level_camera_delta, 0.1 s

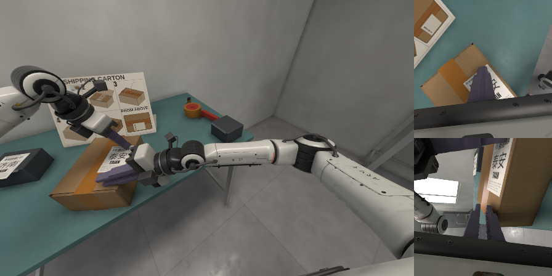R -283 338 215, -95 28 -9, 28 96 4, 13. L -293 342 359, 16 94 31, 90 -1 -44, 0. Base. Camera 1283, 0 65 76, 100 0 0

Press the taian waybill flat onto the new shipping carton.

R500505499499500499501 L477498501501500500500 B500500500
